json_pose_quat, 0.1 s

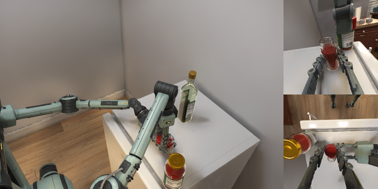R 653 -207 148, 0 0 -100, 24 97 0, 37. L 699 -201 53, 12 -95 -30, -99 -13 0, 40. Camera 317 -608 832, 39 64 -66, 85 -52 0
{"right": {"position": [0.653, -0.207, 0.148], "rotation": [0.001, 0.120, 0.993, 0.001], "gripper": 0.037}, "left": {"position": [0.699, -0.201, 0.053], "rotation": [0.392, 0.606, -0.532, 0.442], "gripper": 0.040}}

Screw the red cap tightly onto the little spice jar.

{"right": {"position": [0.654, -0.206, 0.148], "rotation": [-0.001, 0.114, 0.993, 0.000], "gripper": 0.026}, "left": {"position": [0.697, -0.199, 0.053], "rotation": [0.394, 0.604, -0.534, 0.441], "gripper": 0.029}}
